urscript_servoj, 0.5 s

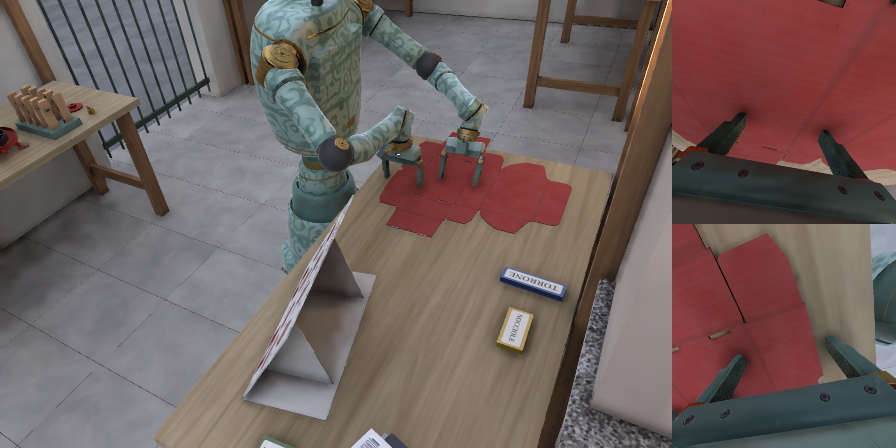R joints 66 30 -90 111 88 -102 31, 377 -90 14, 3 0 -100, -99 11 -3, 110. L joints 61 9 -66 61 96 -76 -30, 539 -32 18, -1 -52 -86, 100 -1 0, 100. Torso joints 315. Base. Camera 925 -1324 978, -43 64 -64, 87 48 -10
servoj([1.1496, 0.5157, -1.5780, 1.9330, 1.5416, -1.7867, 0.5389]) # right
rq_move(0) # right
servoj([1.0674, 0.1582, -1.1542, 1.0689, 1.6709, -1.3299, -0.5166]) # left
rq_move(23) # left
set_torso([0.315])
set_base([0.000, 0.000, 0.0000])

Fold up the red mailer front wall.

servoj([1.1554, 0.5095, -1.5696, 1.9109, 1.5416, -1.7802, 0.5216]) # right
servoj([1.0619, 0.1424, -1.1552, 1.0305, 1.6688, -1.3260, -0.5483]) # left
set_torso([0.314])
set_base([0.000, 0.000, 0.0007])
